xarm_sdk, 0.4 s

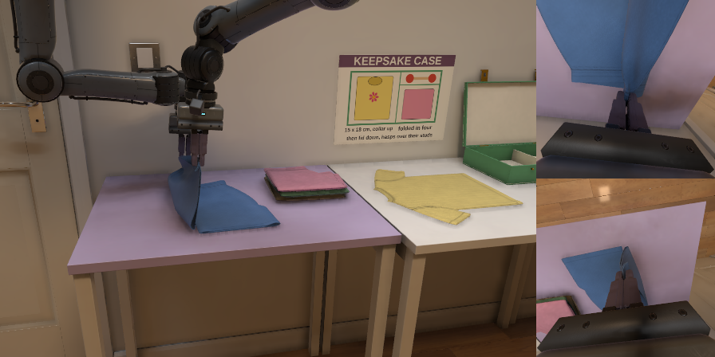R 224 -49 172, -8 4 -100, -89 45 9, 5. L 341 213 95, -8 5 -100, -89 45 10, 9. Base. Camera -261 -843 455, 62 71 -33, 76 -66 1
right.set_servo_cartesian([224.5, -49.0, 172.3, 174.8, -0.3, -117.1])
right.set_gripper_position(41)
left.set_servo_cartesian([341.2, 213.3, 95.2, 174.5, 0.5, -116.8])
left.set_gripper_position(78)
base.move(0.0, 0.0, 0.0)

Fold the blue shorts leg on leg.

right.set_servo_cartesian([274.4, -74.9, 158.7, 170.7, -0.2, -117.0])
right.set_gripper_position(17)
left.set_servo_cartesian([368.2, 199.0, 88.8, 170.8, 0.4, -116.9])
left.set_gripper_position(75)
